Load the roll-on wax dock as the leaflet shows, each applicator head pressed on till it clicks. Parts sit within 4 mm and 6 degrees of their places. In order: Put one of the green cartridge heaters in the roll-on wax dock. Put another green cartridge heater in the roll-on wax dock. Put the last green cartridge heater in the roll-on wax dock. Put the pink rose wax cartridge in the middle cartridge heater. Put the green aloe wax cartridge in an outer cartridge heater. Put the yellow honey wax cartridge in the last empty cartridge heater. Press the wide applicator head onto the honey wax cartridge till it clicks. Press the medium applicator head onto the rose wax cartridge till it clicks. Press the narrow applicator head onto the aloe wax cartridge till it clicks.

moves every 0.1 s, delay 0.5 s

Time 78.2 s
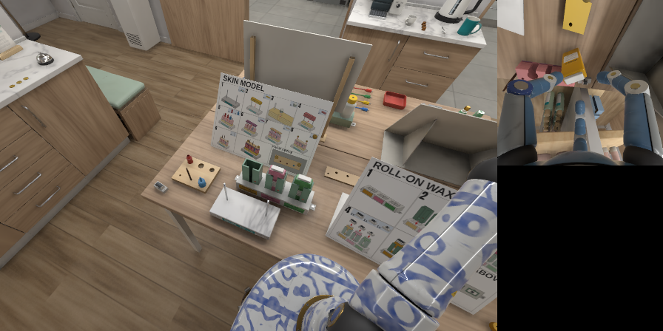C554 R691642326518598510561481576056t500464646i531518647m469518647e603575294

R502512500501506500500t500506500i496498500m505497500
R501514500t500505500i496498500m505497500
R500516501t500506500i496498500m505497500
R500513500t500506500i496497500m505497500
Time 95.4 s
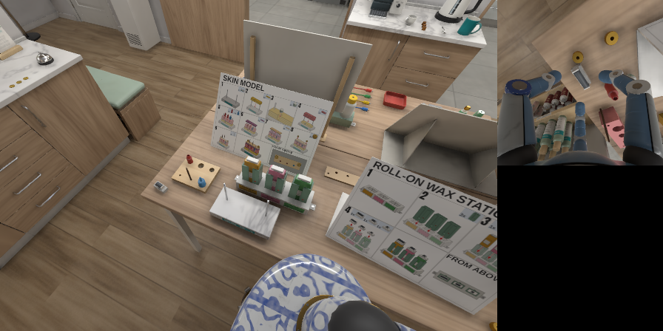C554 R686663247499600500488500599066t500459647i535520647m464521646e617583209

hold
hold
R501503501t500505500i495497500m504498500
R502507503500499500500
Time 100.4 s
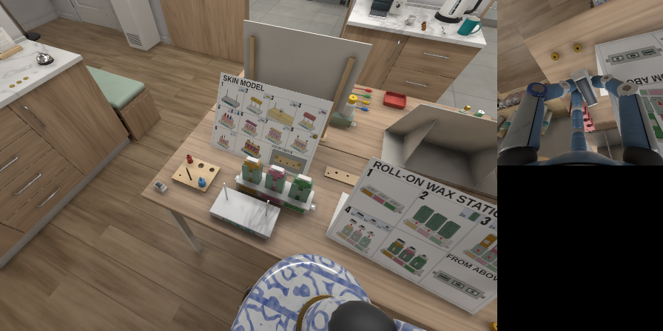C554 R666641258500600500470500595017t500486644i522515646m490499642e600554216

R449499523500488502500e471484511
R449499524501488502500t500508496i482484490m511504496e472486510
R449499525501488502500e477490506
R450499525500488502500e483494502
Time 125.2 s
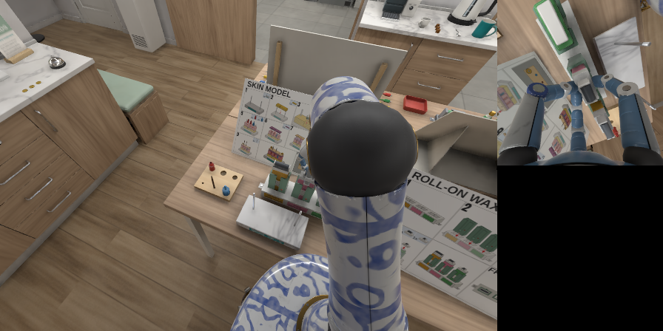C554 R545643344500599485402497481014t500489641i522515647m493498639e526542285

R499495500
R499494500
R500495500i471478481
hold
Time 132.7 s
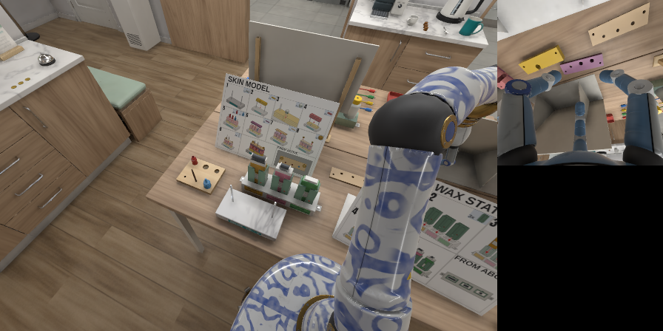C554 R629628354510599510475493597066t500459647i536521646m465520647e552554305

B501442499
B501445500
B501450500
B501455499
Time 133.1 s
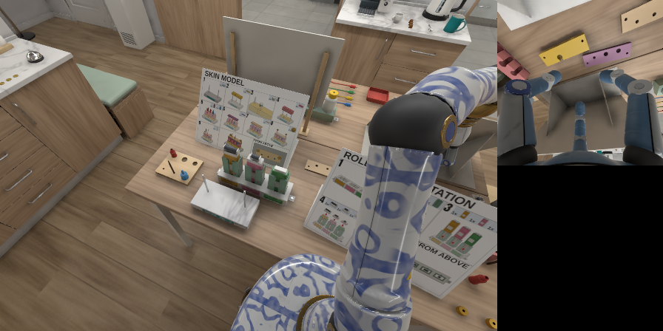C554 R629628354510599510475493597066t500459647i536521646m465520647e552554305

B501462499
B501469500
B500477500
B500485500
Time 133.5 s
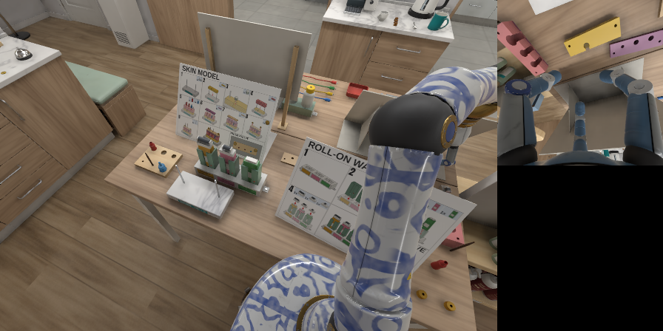C554 R629628354509599510475493597066t500459647i536521646m465520647e552554305

B500493500
hold
hold
hold
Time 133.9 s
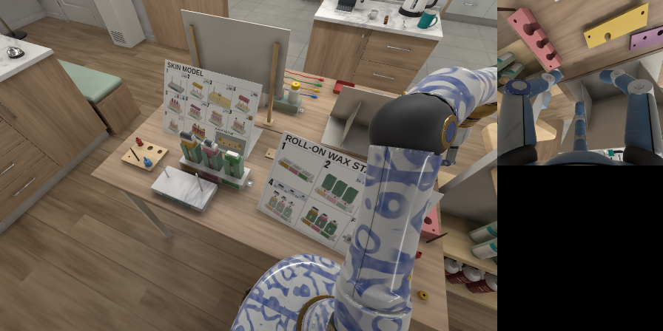C554 R629628354509599510475493597066t500459647i536521646m465520647e555554304

hold
hold
R503503500
R508507501
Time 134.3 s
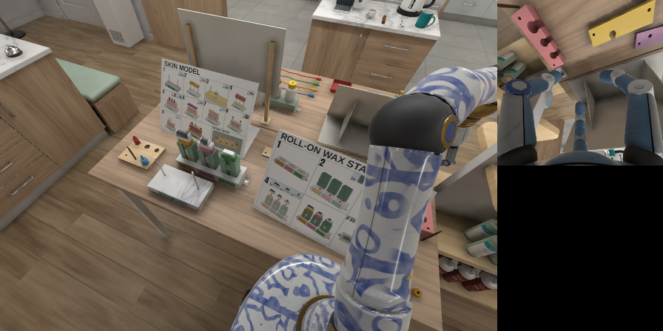C554 R629628354510599510475493597066t500459647i536521646m465520647e555554304

R515513503
R522518504
R530526504
R535531505
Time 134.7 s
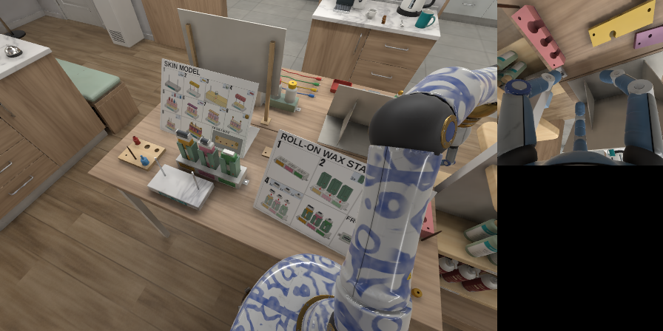C554 R629628354510599510475493597066t500459647i536521646m465520647e555554304

R537533506
R538535506
R537535506e533536508
R535534505500500499500
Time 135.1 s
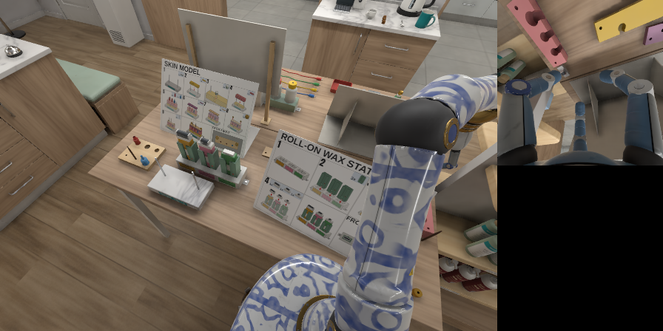C554 R638636355509599510475493597066t500459647i536521646m465520647e563561308

R528532504
R519527503
R510518502
R504511501501499499500
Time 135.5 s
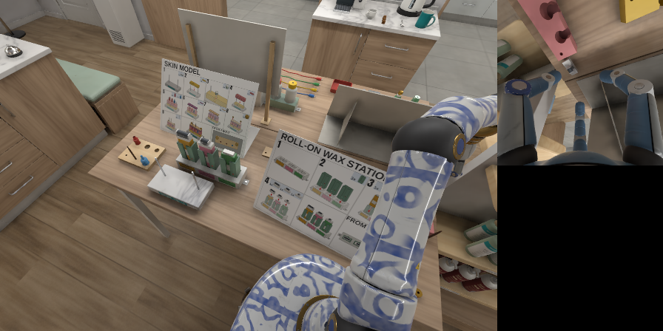C554 R654651358509599509476493597066t500459647i536521646m464520647e578575312

R500506500
R500503500
hold
hold
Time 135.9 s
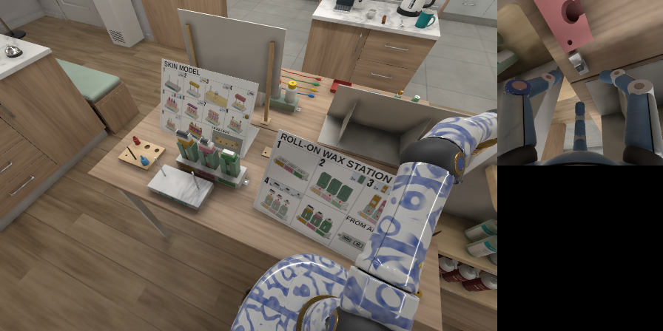C554 R663662359509599509476494597066t500459647i536521646m465520647e587585313

hold
R500502499t500505500i496498500m504498500
R500506499
R500511498t500505500i496498500m504498500
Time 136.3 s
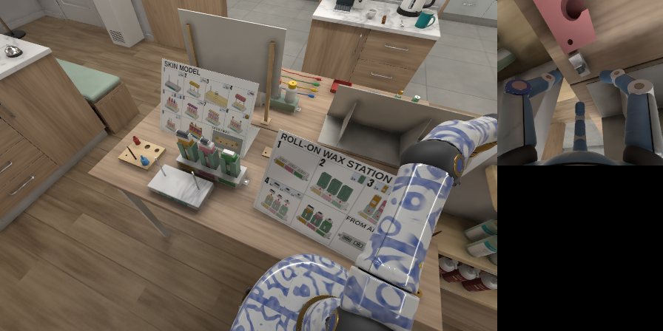C554 R663664359510599510475493597066t500459647i536521646m465520647e588586313

R500515497t500505500i496498500m504498500
R501517496t500505500i496498500m504498500
R501519497t500505500i496498500m504498500
R500518499t500505500i496498500m504498500
R500517499t500505500i497498500m504497500
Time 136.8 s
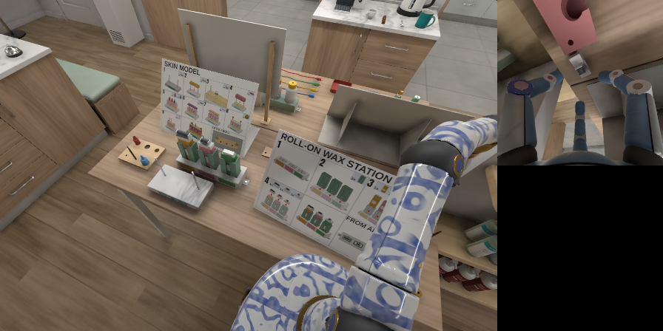C554 R663665359510599510475493597060t500463647i534520646m467519647e588587313

R500512500t500505500i497498500m504497500
R500508500t500505500i497498500m504497500
Rt500505500i497498500m504498500
Rt500505500i497498500m504498500
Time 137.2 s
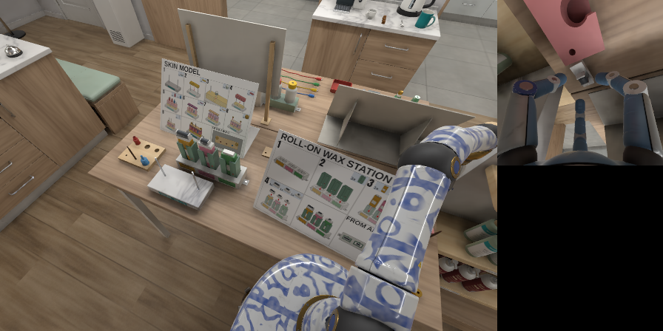C554 R663674358510599510475493597049t500469647i529517646m472516647e589590314

Rt500505500i497498500m504498500
Rt500505500i497498500m504498500
Rt500503500i501500500m505498500
Rt500499500m505498500
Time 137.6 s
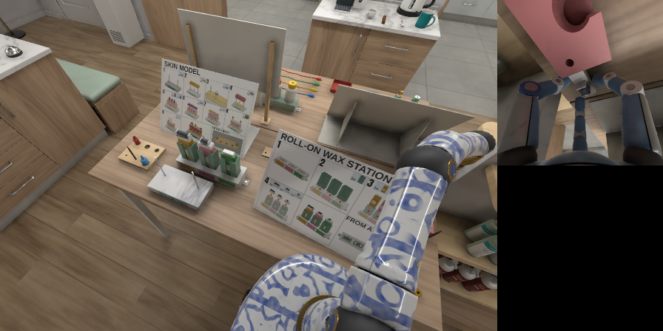C554 R663678358510599510475493597039t500475647i526515646m476514647e589592314

Rm505497500
Rm505497500
Rm506497500
Rm506497499
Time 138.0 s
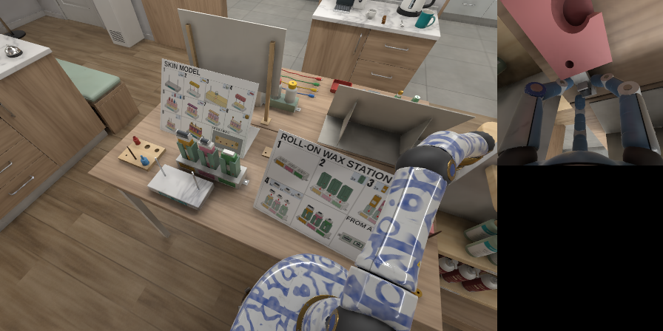C554 R663679358510599510475493597030t500481647i523514647m480511647e589592314

Rm507497499
Rm507497499
Ri499501500m507497499
Rm508497499
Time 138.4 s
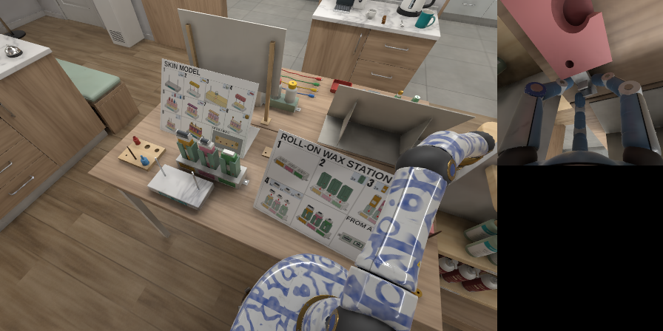C554 R663678358510599510475493597029t500480647i525514647m484509647e589592314

Rm508496499
Rt500506497i492496497m510496494
Rt500512495i484492494m516492489
Rt500515493i478488490m520491484
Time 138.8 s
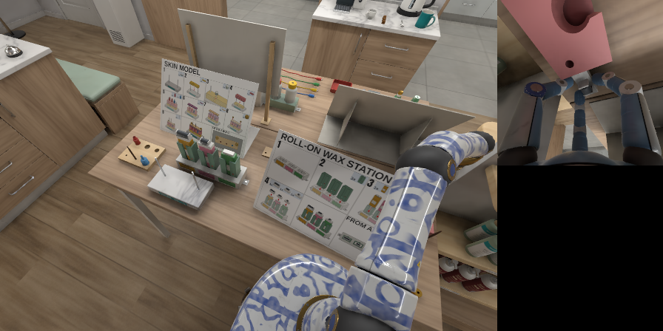C554 R663678358510599510475493597027t500479647i526514647m487506648e589592314

Rm518494487
Ri479490491m518495489
R500500500
hold
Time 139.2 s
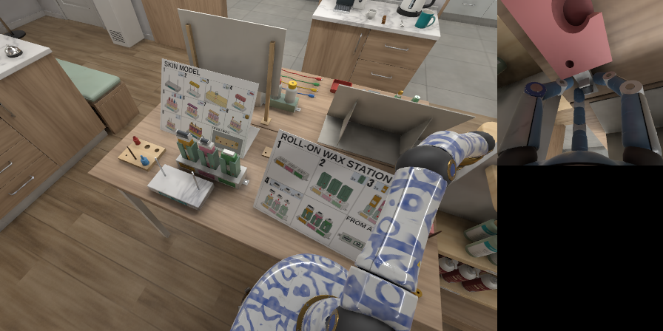C554 R663678358510599510475493597024t500481646i528515647m491503648e589592314

hold
hold
R500494500
R500486500m518496489
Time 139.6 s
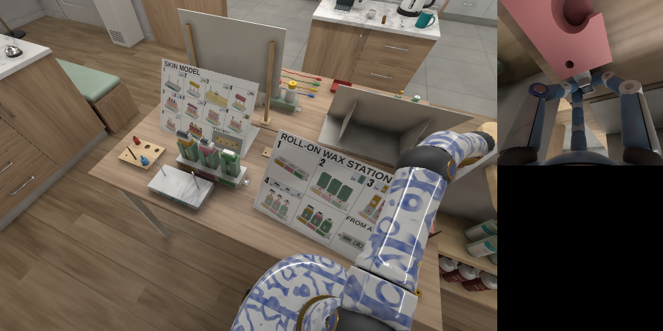C554 R663679358510599510475493597016t500488643i526512646m493498644e589592314

R500475499e495490499
R497466500
R486462501500497500500
R474462501500493500500
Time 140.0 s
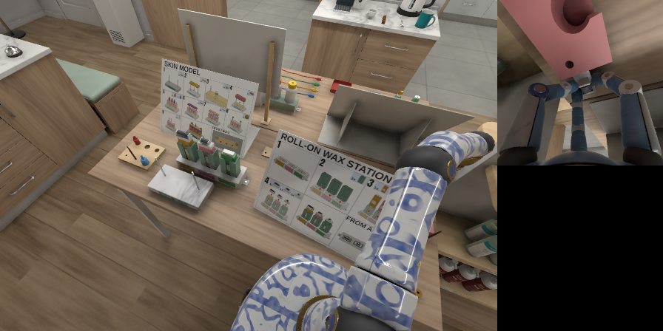C554 R663678358510599510475493597016t500488643i526512646m493498645e589591314

R462466502500490501500
R455469503500489502500i479491491
R452471504500488502500e463467495
R451471503500488501500
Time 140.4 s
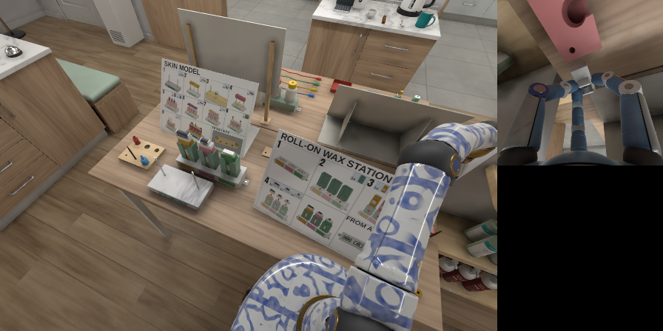C554 R661665358510599510473493596016t500488643i526512646m493498645e585584313

R451472503499488501500
R451471503499487502500
R451471504499487502500
R450472504499488502500e471478483
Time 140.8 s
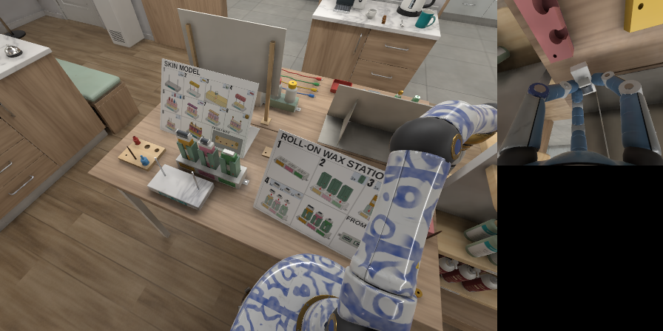C554 R643651359507599513458491590015t500488643i526513646m493498645e570568312

R450472504499488502500e472480482
R451472504499487502500e476481481
R451473504499487502500i479490491e478483479
R450474504500487501500e480484479
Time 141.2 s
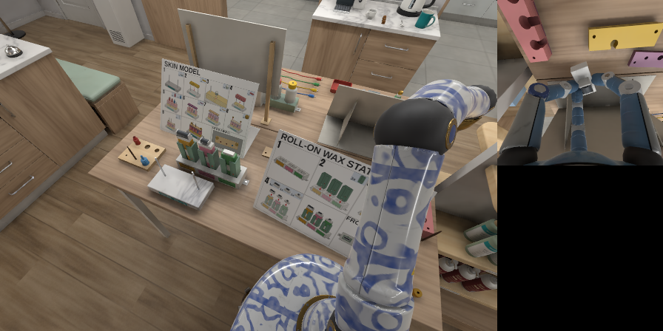C554 R622639361504599514443491581015t500488643i526513646m493498645e556555305

R449475504500487501500m518496490
R449475504499487502500
R449475505499487502500
R449475505499487502500m518496489
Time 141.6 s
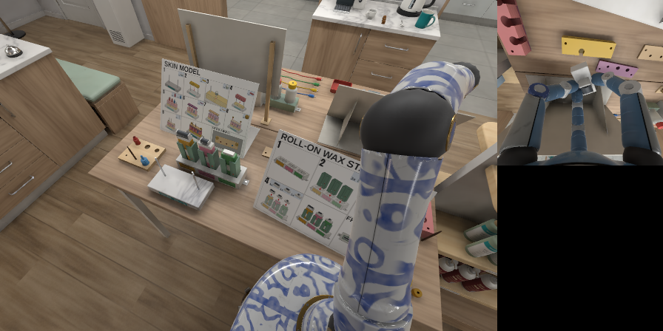C554 R604628362500599514430490571015t500488643i526513646m493498645e548548299

R449475505499487502500e488494487
R449477505499487502500e488496489
R448483505500487501500e489497491
R447490504500486501500e489499493
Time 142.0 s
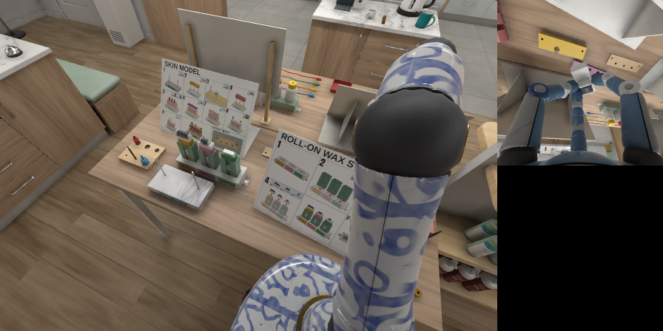C554 R582617363496599514418489557015t500488643i526513646m493498645e540542289

R445496505499486502500
R444499505499486502500
R444500505499486502500
R444500504499486501500
